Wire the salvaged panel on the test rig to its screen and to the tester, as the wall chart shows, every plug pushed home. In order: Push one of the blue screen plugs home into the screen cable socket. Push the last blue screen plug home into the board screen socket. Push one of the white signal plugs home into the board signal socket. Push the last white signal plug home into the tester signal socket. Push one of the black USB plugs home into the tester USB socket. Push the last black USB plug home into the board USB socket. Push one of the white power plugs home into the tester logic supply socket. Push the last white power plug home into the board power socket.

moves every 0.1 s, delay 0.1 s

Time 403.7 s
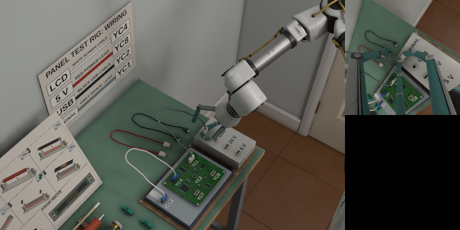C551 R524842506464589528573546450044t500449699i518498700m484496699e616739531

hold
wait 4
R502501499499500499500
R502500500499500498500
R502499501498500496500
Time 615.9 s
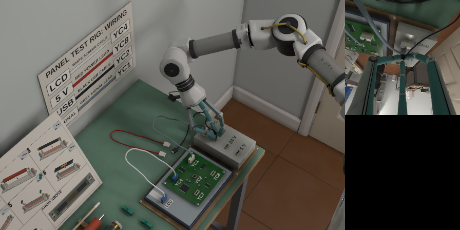C551 R532839501547583471575479563013t500490699i513507700m488507699e584752523

R504495496509509508500
R505496495511511510500
R505497494513513511500
R504497493513514512500
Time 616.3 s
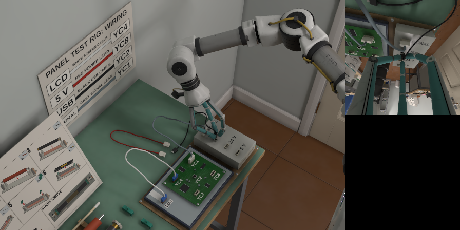C551 R532838500538589475582480553013t500490699i513507700m488507699e592748526

R504498493512513511500
R503498494510510509500
R503499495507508507500
hold
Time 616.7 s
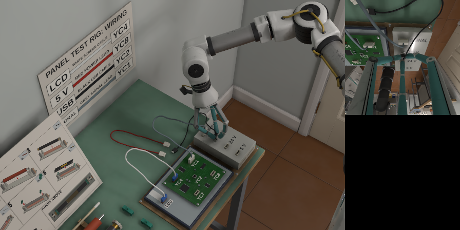C551 R532839499525596483590484540013t500490699i513507700m488507699e599745529

R501499498
hold
hold
hold
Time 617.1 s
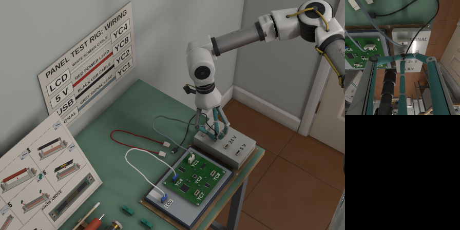C551 R532839499521596485592485536013t500490699i513507700m488507699e600745529

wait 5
R500499498502501498500
R499499498503503495500
R498499498504504493500
R498499497504505493500
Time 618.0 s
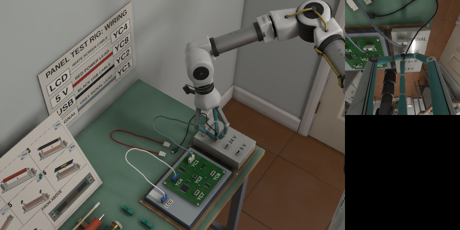C551 R532839499525596486592481534013t500490699i513507700m488507699e598745528

R498500497504505493500e482498493
R499500497504505493500
hold
R499500498502502497500
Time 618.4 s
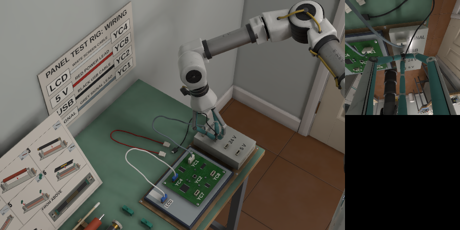C551 R532839499531594488592473528013t500490699i513507700m488507699e592744526

hold
hold
hold
hold
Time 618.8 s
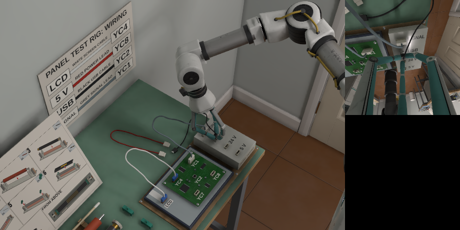C551 R532839499532594489592472527013t500490699i514506700m488507699e591744526

hold
hold
hold
hold
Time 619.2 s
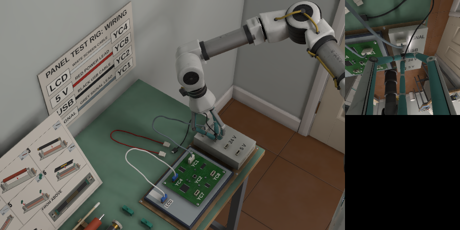C551 R532839499532594489592472527013t500490699i515506700m488507699e591744526

R501499499
R501500500
hold
R500501500
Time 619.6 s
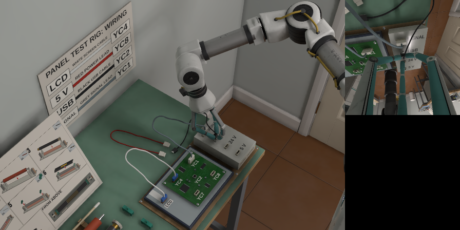C551 R532839499532594489592472528013t500490699i515506701m488507699e592744526

R500501499
hold
R501501498
hold
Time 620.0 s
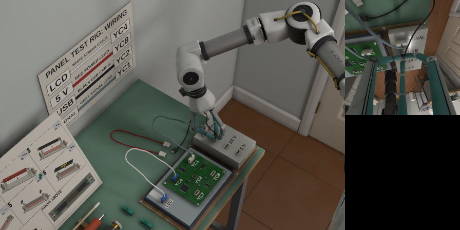C551 R532840499532594489592472527013t500491699i515507700m488507699e591744526

hold
hold
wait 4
R501499499499501499500
R500498500499502498500
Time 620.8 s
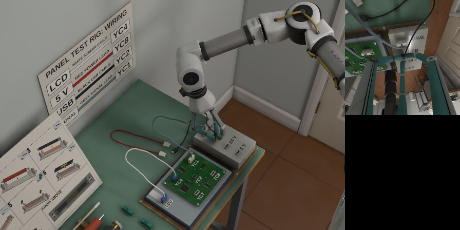C551 R532840499532594489592472527013t500491699i515507700m488507699e591744526

R499498500497504496500
R499498501496506495500
R499499501496505495500
R499500500497504496500
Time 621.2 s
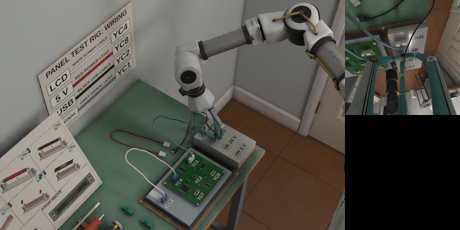C551 R532839499535592484592469524013t500491699i515507701m488507699e590746525

R500501500
R500501499
R501501499
R501501499
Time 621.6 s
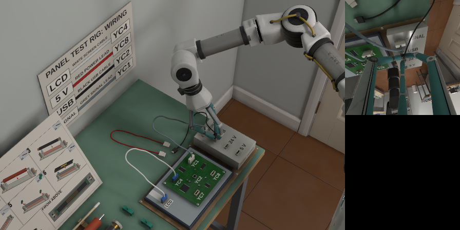C551 R531840499537591481592467523013t500491699i515507701m488507699e589746525

hold
hold
hold
hold
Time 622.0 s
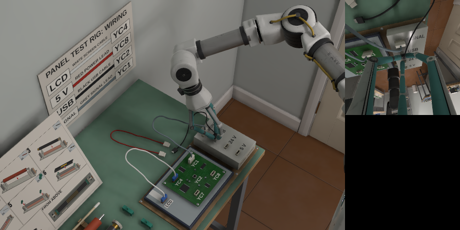C551 R531840499537591481592467523013t500491699i515507701m488507699e589747525

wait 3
R501499499
R501497498
R502497496505502500500
R502497494509505500500
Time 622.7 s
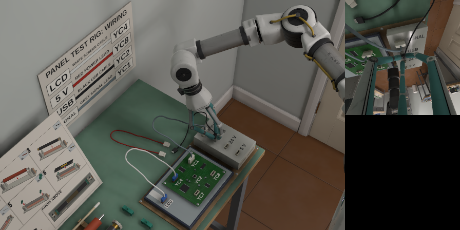C551 R531840499537591482592467522013t500491699i515506701m488507699e589746525

R502498494509505500500
R501500495
hold
R500502499
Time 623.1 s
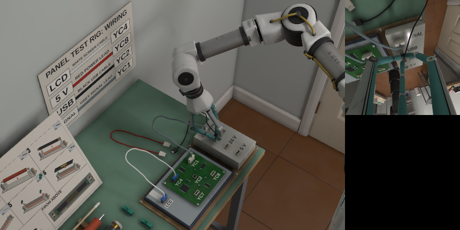C551 R532840499537592487592465516013t500491699i515506701m488507699e588745525

hold
R501502499
hold
hold
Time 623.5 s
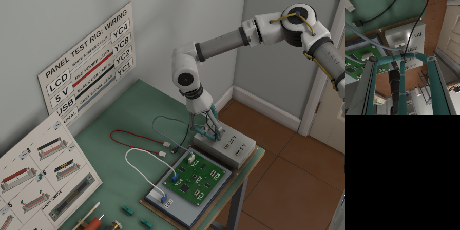C551 R532840499537592487592465516013t500491699i515507701m488507699e588745525

hold
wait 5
R500499499499500498500
R500499499498500496500
R498499500496500494500
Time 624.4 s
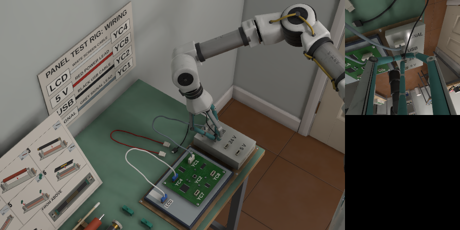C551 R532840499538592487592464516013t500491699i515506701m488507699e587745524

R497500501494500492500
hold
hold
R499500499
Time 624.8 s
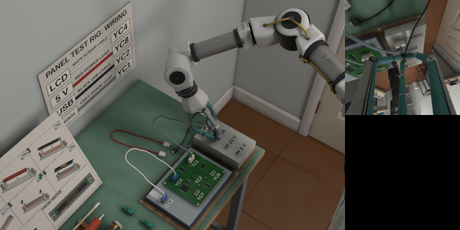C551 R531840499544588482589459518013t500491699i515507701m488507699e584747523

R500500499
hold
R499501500
hold
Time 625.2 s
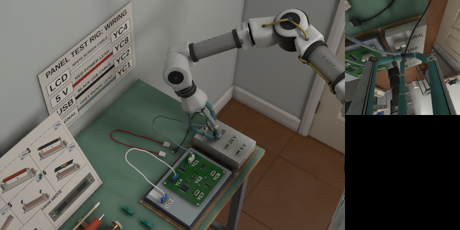C551 R531840499544588482589459518013t500491699i515507701m488507699e583748522

R500501499
hold
hold
hold
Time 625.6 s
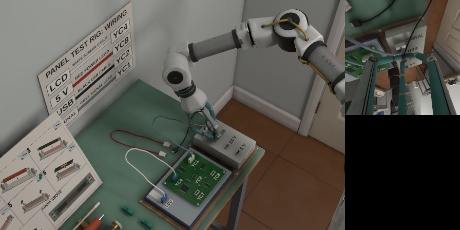C551 R530840499544588482589459518013t500491699i515507701m488507699e583748522

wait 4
R502500498502500502500
R504500497504500505500
R506499495508500510500
R507499494510500513500e525484510
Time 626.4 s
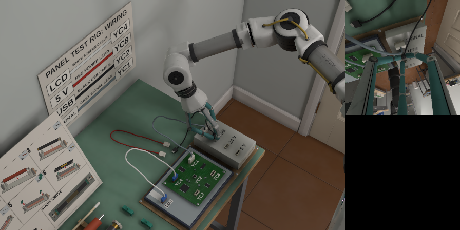C551 R531840499542589484590461517013t500491699i515507701m488507699e585746523

R508498493510499514500
R507499494509500512500
R506500495506500508500
R504500496
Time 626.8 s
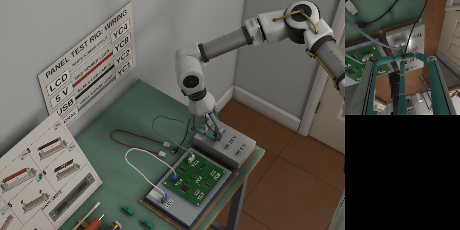C551 R532840499529595494595472514013t500491699i515507701m488507699e592742526

R502500497500500501500
R501500498498500498500
hold
hold
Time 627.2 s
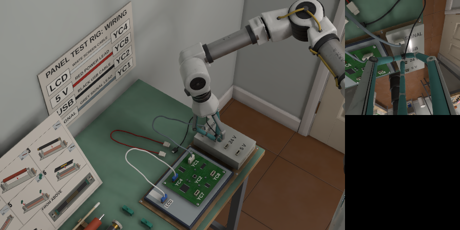C551 R532840498528596495595473513013t500491699i515507701m488507699e592742526

hold
hold
hold
hold
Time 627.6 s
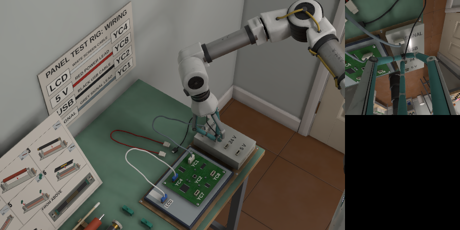C551 R532840498529595494595472514013t500491699i516507701m488507699e592742526

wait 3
R500501499498500498500
R500501500496499496500
R499501500494499493500
R498501501492498491500
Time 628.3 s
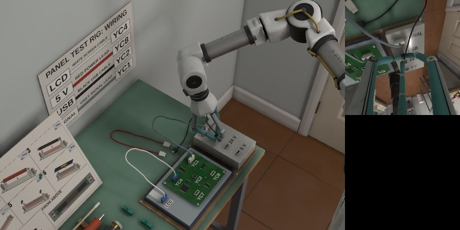C551 R532840498532594491594469515013t500491699i515507701m488507699e591743525

R497502501490498489500
R497502501488498487500
R498502501487498486500
R498502502487498486500
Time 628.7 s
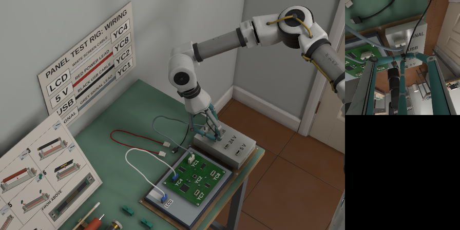C551 R532840498544588481589460521013t500491698i515507701m488507699e584747523

R498503501487498486500
R498503501487498486500
R499503500489498487500
R499502500491499490500
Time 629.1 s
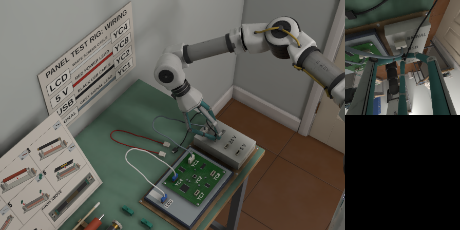C551 R532840499556577470582451529013t500491698i515507701m488507699e575754518

R500501499493499493500
R501501499495499495500
R501501498
hold
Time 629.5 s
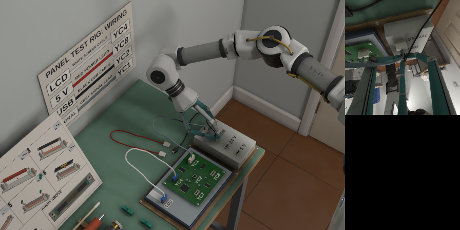C551 R532840499562571466579448533013t500492698i515507701m488507699e571758516

hold
hold
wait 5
Rt500497501i492498498m505497500
Rt500494502i490497497
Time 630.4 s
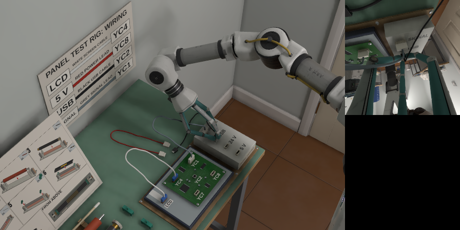C551 R531840499562571466578447533013t500492698i515507701m489507699e571758515

Rt500493503i489498497m505497500
Ri491496497
Rt500502500i493495498m503499500
Rt500508498i497493499m506499499
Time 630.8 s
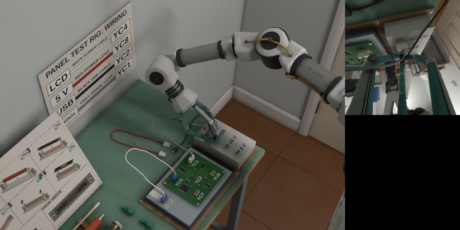C551 R532840499562571466578447534011t500483702i507507699m492504700e571758515

hold
hold
Rt500506497i503498500m503499498
Rt500507497i505497500m504497497
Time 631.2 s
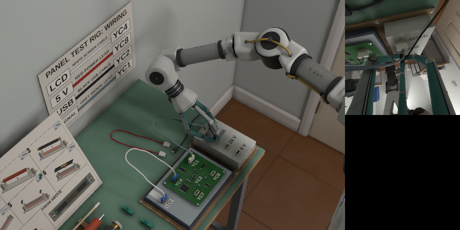C551 R532840499562570466578447534010t500485701i508507699m493504700e571758515

Rt500508497i506495500m505496497
Rt500509497i503493500m505494498
Rt500510497i498492499m504493499
Ri494492498m503493499
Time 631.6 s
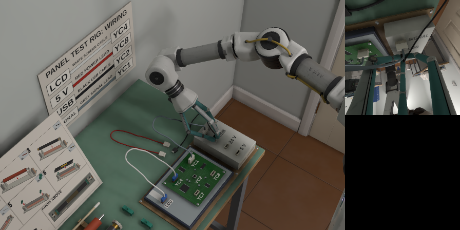C551 R532840499562570466578447533009t500490699i516506701m496503699e571758515

hold
hold
R500499499
hold
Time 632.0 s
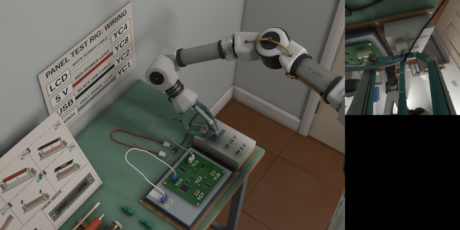C551 R532840499562571466578447533008t500491699i516506701m496502699e571758515

R499499500
R499499500
R499499500
hold
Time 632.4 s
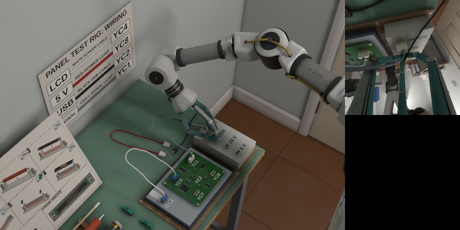C551 R531840499562570466578447534008t500491699i516506701m496501699e571759515

Rt500498501i492499498m498502500
Rt500497502i488499497m497504501
Rt500496502i487500497m496505501
Ri488498496m499503500
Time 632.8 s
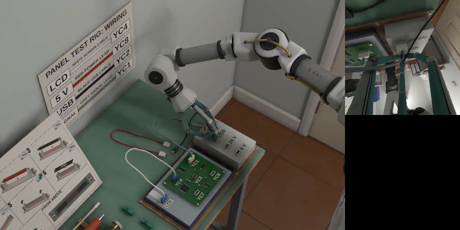C551 R531840499562570466578447534010t500487701i510508700m494504700e570759515

Rt500503499i492495497m501499500
R501499499t500506498i498492498
Rt500497499i505501499m498500500
Ri504502499
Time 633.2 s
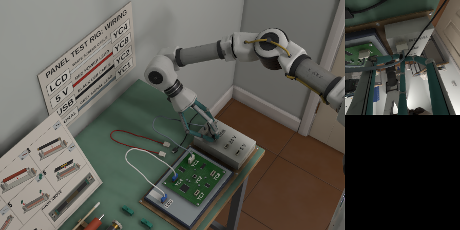C551 R531840499562571466578447534009t500485701i505507698m493504700e570759515

Rt500497499i503503499
Rt500495499i505505500
Ri508503502
Rt500498500i508501502
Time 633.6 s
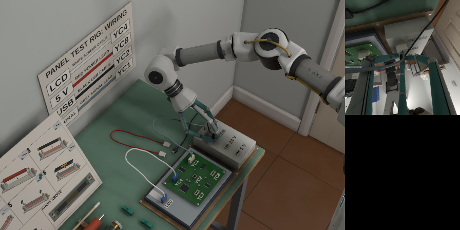C551 R531840499562570466578447533019t500479700i510512697m491506700e570759515

Rt500501500i505498502
hold
Rt500501500
Rt500501500
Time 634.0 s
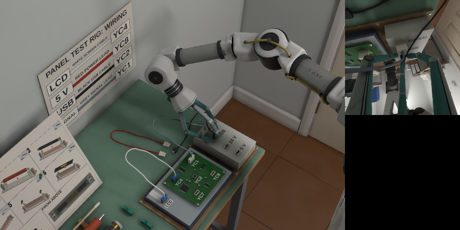C551 R531840499562570466578447534022t500479700i517510700m491506700e570759515

hold
hold
hold
hold
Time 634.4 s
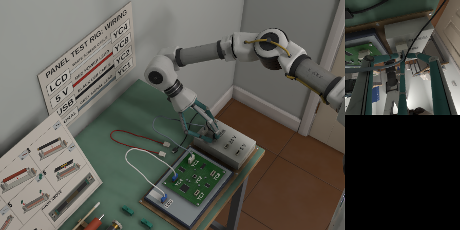C551 R531840499562570466578447534021t500480700i517510700m491506700e570759515

hold
R502498498
hold
hold
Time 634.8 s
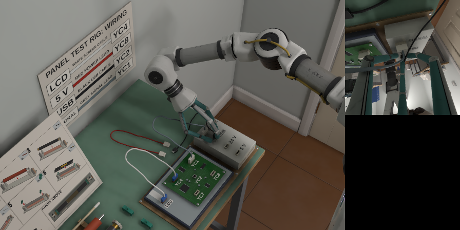C551 R531840499562570466578447534021t500480700i517510700m491506700e571759515

hold
R501498499500498503500
R502497499499496507500
R503495499498492512500
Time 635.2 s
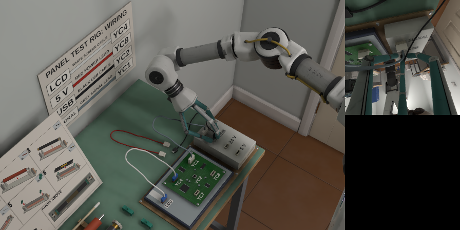C551 R531840499561572467579449535021t500480700i517510700m491506700e572758516

R504494500496490516500
R504494500496488518500
R505494500495487520500e531483519
R504494500496487519500e532485517
